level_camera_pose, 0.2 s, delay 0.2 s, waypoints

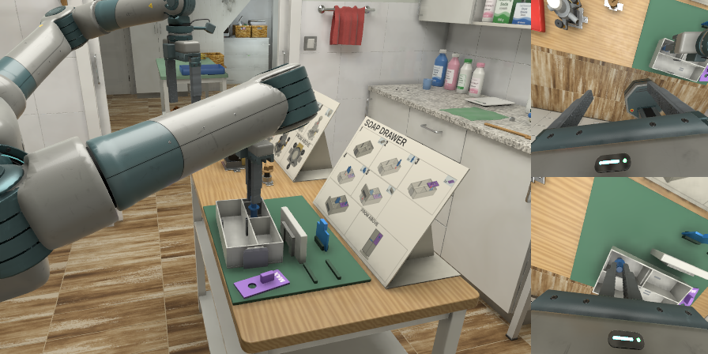R -25 483 1000, 1 100 0, 49 0 -87, 14. L -221 262 1138, 0 100 0, 60 0 -80, 128. Camera 565, 1 39 92, 100 -1 0
R494621500501600500549500413014 L445566534500600500560500420128

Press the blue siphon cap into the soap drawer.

R494624500500600500549500413001
